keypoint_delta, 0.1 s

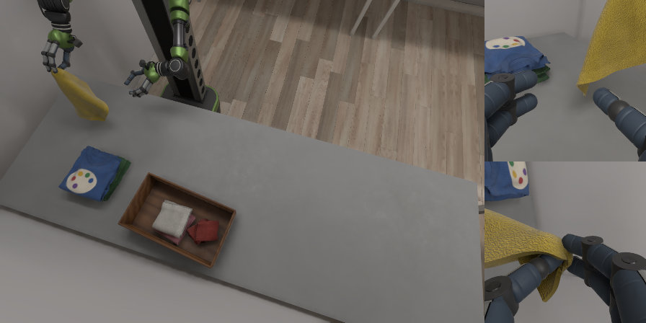R -714 696 627, -24 31 -92, -8 -95 -30, 0, tips 0 -10 146, 12 5 147, -12 7 148. L -488 833 647, -82 22 -53, -55 0 84, 50, tips 0 34 146, 12 -33 147, -12 -33 147. Base. Camera 1835, 1 94 34, 100 -1 0

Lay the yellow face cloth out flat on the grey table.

R516499480498501501498501501t500519491i500486493m500483492 L486509510496496507498496498t500500500i500500500m500500500 B500500500
